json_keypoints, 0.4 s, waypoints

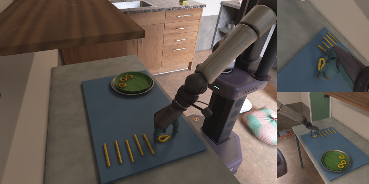R 544 214 28, -1 -1 -100, 100 -5 -1, 42, tips 15 8 125, 15 86 125, 7 43 74, -10 41 66, -21 39 59. Base. Camera 842 590 586, -36 -73 -59, -90 44 -1
{"arm": {"points": [544.3, 214.7, 147.5, 512.7, 215.5, 27.7, 574.7, 212.6, 27.3], "thumb": [15.2, 7.5, 124.7], "index": [15.0, 86.1, 125.2], "middle": [6.5, 43.2, 74.0], "ring": [-9.7, 40.6, 66.0], "little": [-21.3, 39.2, 59.5]}, "base": [0.0, 0.0, 0.000]}

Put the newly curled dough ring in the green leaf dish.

{"arm": {"points": [543.6, 211.4, 147.2, 523.8, 213.0, 27.3, 562.2, 209.8, 27.1], "thumb": [15.2, 24.2, 124.8], "index": [14.9, 70.2, 125.3], "middle": [6.6, 43.2, 74.1], "ring": [-9.7, 40.6, 66.1], "little": [-20.6, 39.3, 58.8]}, "base": [0.0, 0.2, 0.000]}
